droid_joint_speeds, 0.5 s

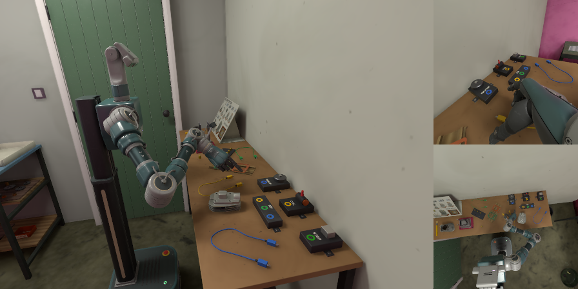R joints 35 48 -48 131 5 -104 135, 524 -194 114, 64 21 -74, 31 -95 0, 72, tips 15 -12 123, 15 106 124, 6 44 74, -10 40 66, -21 39 60. Torso joints 707. Base. Camera 292 -1148 581, 15 93 -35, 98 -18 -5

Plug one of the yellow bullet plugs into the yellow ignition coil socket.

[-0.21, 0.02, -0.08, -0.05, -0.20, 0.16, 0.12, 0.50, 0.001, 0.035, 0.002, 0.000, -0.036, 0.002, 0.000, 0.000, 0.000, 0.000, 0.000, 0.000, 0.000, 0.000, 0.000, 0.000, 0.000, 0.000, 0.000]
